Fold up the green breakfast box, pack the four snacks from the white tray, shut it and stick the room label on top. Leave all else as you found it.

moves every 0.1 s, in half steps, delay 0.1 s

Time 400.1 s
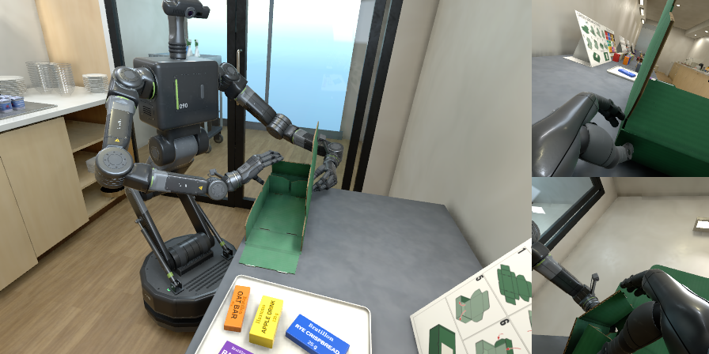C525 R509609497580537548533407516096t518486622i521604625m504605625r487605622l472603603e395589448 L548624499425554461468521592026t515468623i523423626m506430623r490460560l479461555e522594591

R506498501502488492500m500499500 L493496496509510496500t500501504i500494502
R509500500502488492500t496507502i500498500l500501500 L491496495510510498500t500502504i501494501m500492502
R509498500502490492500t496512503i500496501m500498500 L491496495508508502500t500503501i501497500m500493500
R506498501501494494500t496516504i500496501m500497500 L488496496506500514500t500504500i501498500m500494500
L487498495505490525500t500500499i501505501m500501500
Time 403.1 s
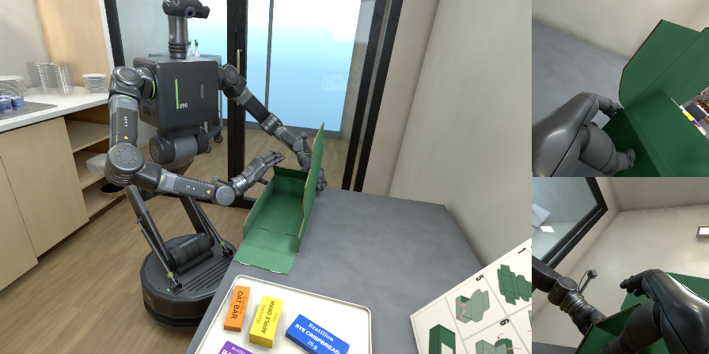C525 R511609498577532556527405518096t515490623i521603625m504604625r487605622l472603603e401587448 L543622498452532418413497550061t515480624i523402627m506405626r490459562l479460556e512600620

Lt501494499i500503500m500508499r500499497
Lt500495500i500501500l500499498
Rt499503500 L496498500t500499500i500499500m501506500r500499497l500499498
Rt499504501 Lt500502501i500498500m501504501r500499499l500500499
Lt500503500i500498499m500504500l500501500
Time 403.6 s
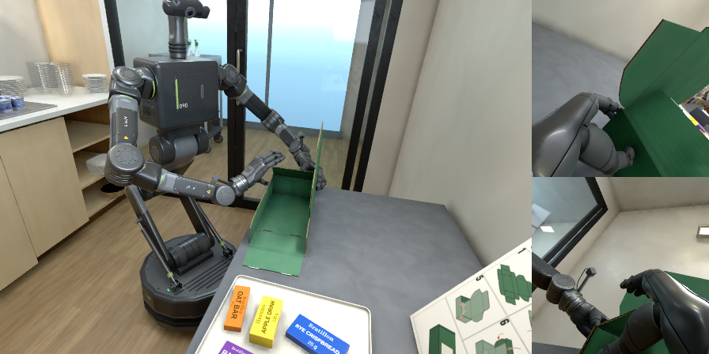C525 R511609498577532556527405518096t515490623i521603625m504604625r487605622l472603603e401587448 L543622499455532416412498547058t515478624i523403626m506406625r490458557l478458552e515596622

Rt498504501 Lt500504500m500503500r500501502l501501502
Rt498506501i500499500m500498500r500497500l500498501 Li500498500r500501503l501501503
R500500500501500503500 Lt501503501i500498500r500501503
R501502498502500505500t498506502r500499500l500501500 Lr500501503l500501502
R501502498501500507500t499502501i500500499m500497500r500497500l500500501 Lt501498500i500503500m500505500
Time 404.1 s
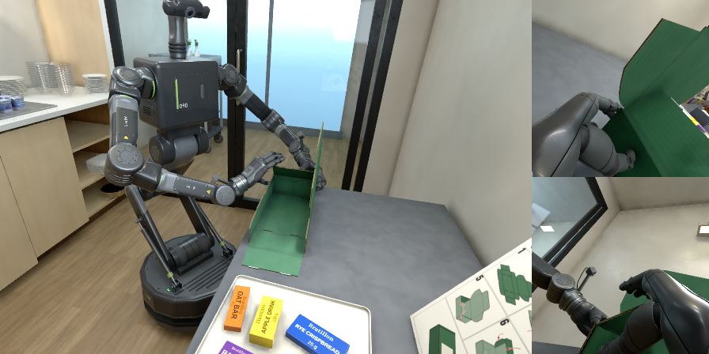C525 R511609498576533556529406517092t516493624i521598627m504602625r487602622l472602603e401587448 L543622499456532416411498546063t514482624i523401626m506406625r490459561l479460556e515596622

R503504499500500509500t499503500m500495500r500496500 Lt501493499i500503500m500507500r500500499l500500499
R503504499502500510500t498504500r500496500l500498501 Lt501488498i500504500m500508500r500500497
R503504499502502510500t498505500i501502498m500496500r500496500l500499501 Lt501491499i500502500l501499498
R502502501500502509500t498504501i501501499m500499500l500495503 Lt501497500i500499499m500504500r500500497l501499498
R503504499500502509500t498513502i500501500m500497500r500497500 Lt501501501i501497499m500502500l500499498
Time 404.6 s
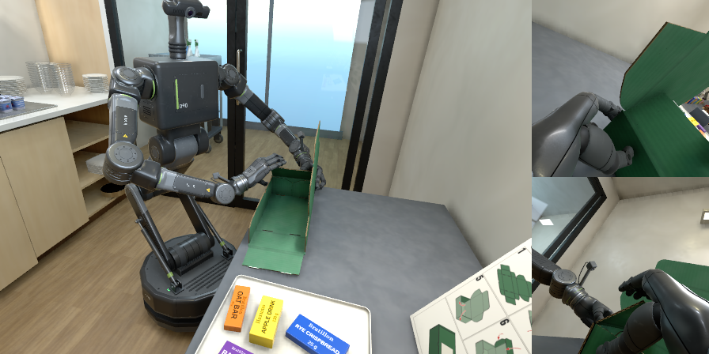C525 R512611497573539556537408516087t517494624i521596627m504596625r488597622l472600604e401586447 L543622499455532416411498547053t514476623i523407628m506410626r490459559l479460554e515596622

R501504498500502509500t499523501i500495501m500494500r500497500l500495502 Lt501503501i501496499m500501500r499499499
R501504498503504508500t499530500i499490502m500492500 Lt501504500i501495498
R502502501503508508500t498529499i500489502m500493500 Lt501505500m500501499r500500502l500500502
R502502501501514507500t497522498i500495499m500494500r500497500l500497501 Lt501505501i500497499m500501500r500500503l501501503
R502500501500516504500t497520496i500495498m500493499r500494500l501495502 Lt501504501r500500503
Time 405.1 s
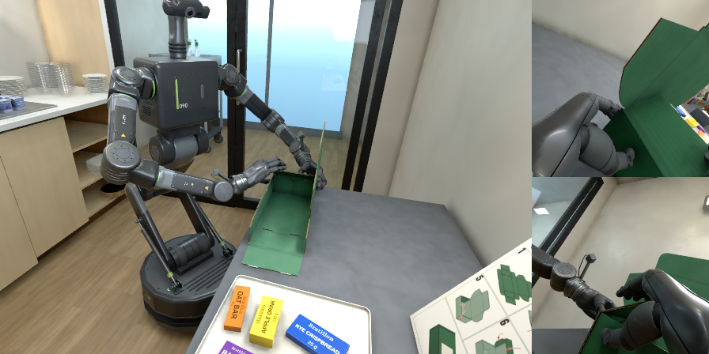C525 R512612497572546552547412513053t521518626i521584629m504587625r488593622l472594607e398586446 L543621499456532416411498546061t515480624i523401626m506406625r490459560l478460554e515596622

R502504501502518505500t497521494i500490496m500490499r500492500l501492502 Lt501501500m500503500r500500503l501501502
R501502498503520506500t497517495i500491497 Lt501496499i500502500m500506500r500500501
R501502498504526505500t495507498m500497500l500498501 Lt500495499i500504500r500500499l500500499
R501502498506532505500t495500500i500500499m500501500l500499501
R502502501506536505500t494495501i500502500m500500501r500495500l499498500
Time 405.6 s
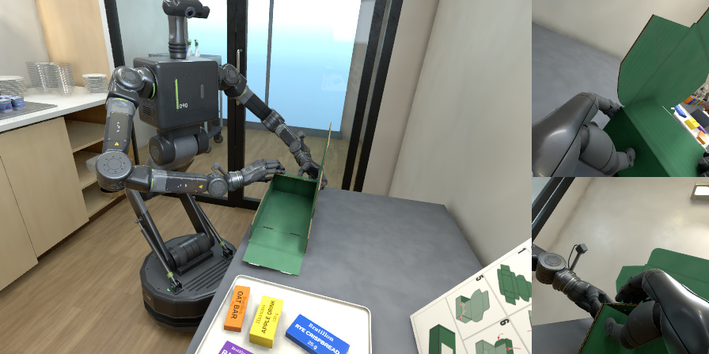C525 R512614496578550539554416500036t521525623i521573625m504578624r488585622l473588610e389599454 L544621499456532416411498546060t515478623i523400626m506406625r490459561l479460555e515596622

R502500501508538506500t494489501i500507501m500503501r500497500 Lr500500499
R500500500507538508500t495494501i500504501m500500501r500495500l499497499 Lt500517501i501512498m501507500r500500502l500500502
R499504497506540510500t496497500i500503500m500501500r500499500l500498500 Li501511497m501507500
R498506495505540512500i501500500m500499500r500499500l500501500 Li501508495m501508500
R498508495506538514500t499507500i500497500r500494500l500499500 Li501505497m500507500r500500502l500500502
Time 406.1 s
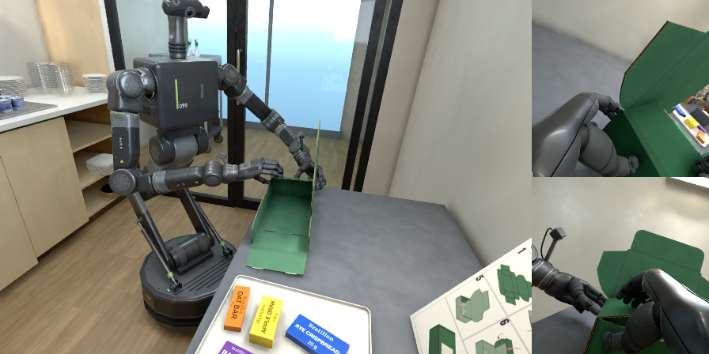C525 R512614496582555516557421477053t516511624i521579625m504579625r488580622l472585609e384624499 L543621499456532416411499546068t515493624i524410624m506410625r490459563l478460557e515596622

R498508495509536518500t499510500i500495500m500498500r500493500l500499500 Lt500501500i501505499m500507500r500500502
R499508493506524514500r500499500e523498595 Li500505500r500500502l500500502
R501506494503512508500r500498499e503500504 Li500506501m500507500r500500502
Re490502454 Lm500508499
Rr500499500e488502449 Li499506501r500501501l501501501
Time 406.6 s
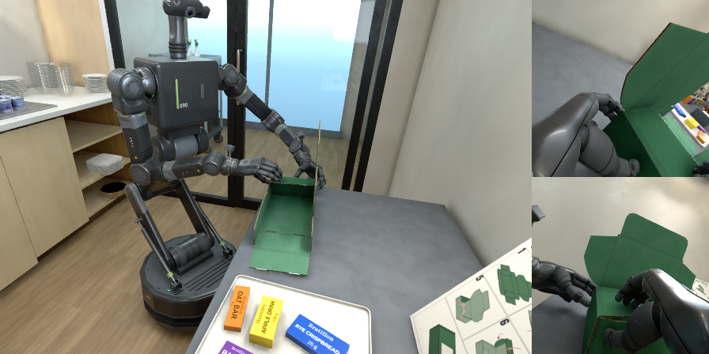C525 R512615495578562505560428464045t516516625i521574625m504578625r488578621l472584609e387625517 L543622499456532416411499546068t515494624i525411623m506411625r490459566l478460559e515596622

Rt500503500i500501500e490500445 Li499506502
Rt500502500i500502500m500501500e493498444
Rt500501500e493496444
Rt500500499i500502500e496494444 Lm500508499
R501504498m500501500e496492442 Li500506501
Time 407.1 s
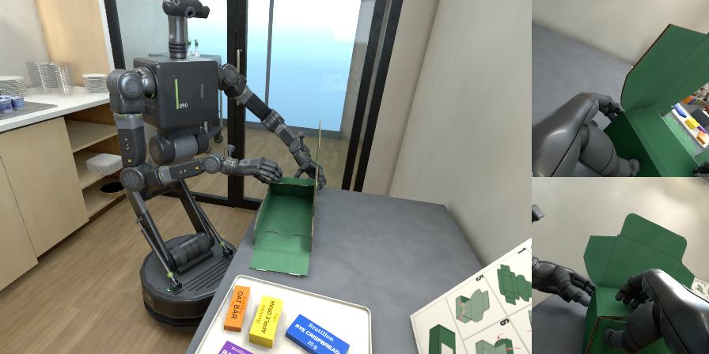C525 R512615495578562504559428464047t515515624i521576625m504578625r488578622l472584609e385625505 L543621499456532416411499546067t515494624i524411625m506412625r490460566l479461560e515596622

Re498488443
Rt500500501e500484439 Li500506501
R501504498502502501500t500502501e505484442
R502506496504512509500t501507500i500497499m500498499e513492475
R502506496508522515500 Li499506500
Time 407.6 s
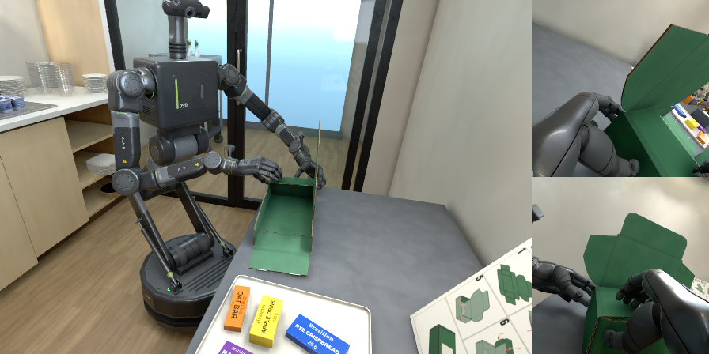C525 R512616494577564503560430461047t515515624i521576625m504579625r488579622l472584609e385621489 L543621499456532416411499546066t515494624i524412626m506413625r490460566l479461560e515596622

R504506497505518512500i500498500m500499500
R501506498502508505500
Rt501505500 Lm501506500
R500504496r499499499
R502504496501502503500
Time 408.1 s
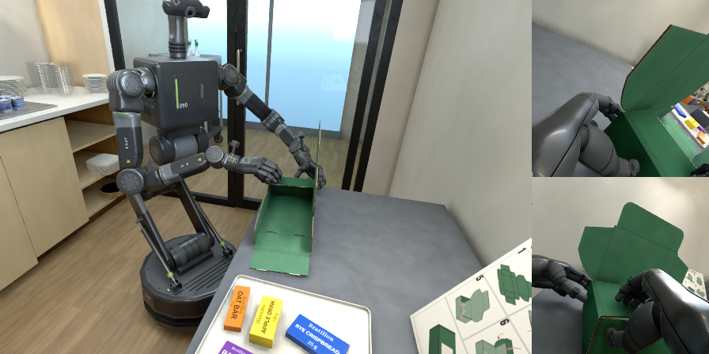C525 R512616494573568499561434455044t514517624i521574625m504578625r488579622l472584609e387622491 L543621499456532416411499546066t515494624i523413626m507413625r490460566l479461560e515596622

R504506493506508514500 L493500496502498501500
R505508491510512528500r500499500 L492500494502494501500m500505499
R503508490511512535500e549490483 L490498493500494500500i500505500
R501512489512512538500 L492498494500494500500
R501514489513510536500 L496498495500496500500e483518498
